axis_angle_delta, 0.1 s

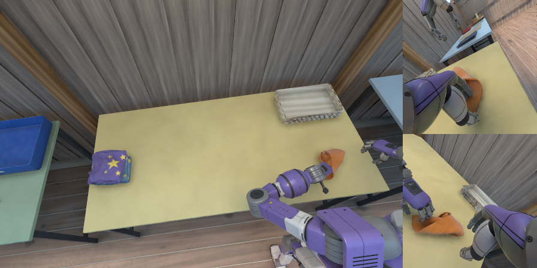R 396 -220 953, 0 0 -100, 94 34 0, 47, tips 15 16 125, 21 78 126, 4 78 125, -12 78 122. L 373 -31 803, 4 -8 -100, -42 90 -9, 41, tips 15 -19 124, 21 -75 125, 4 -75 125, -13 -76 122. Base. Camera 78 571 1943, 49 -1 -87, -12 -99 -6

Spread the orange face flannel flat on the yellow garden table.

right gripper: 4.7; thumb: 0.0 0.0 0.0; middle: 0.0 0.1 0.0; ring: 0.0 0.0 0.0
left position: 0.0 -0.2 -0.6; rotation: -0.65 -0.73 0.21 0.1; gripper: 4.2; thumb: 0.0 0.0 0.0; index: 0.0 0.1 0.0; middle: 0.0 0.0 0.0; ring: 0.0 0.0 0.0
base: 0.0 0.0 0.0
